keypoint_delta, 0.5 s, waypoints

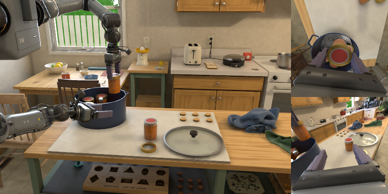R -189 462 1086, 77 21 60, 62 0 -79, 85. L -174 372 1369, 0 100 0, -40 0 -92, 73. Base. Camera 665, 0 34 94, 100 0 0

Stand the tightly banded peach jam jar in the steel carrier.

R500500501501500500500500499 L493510514517500505482499496 B500500500
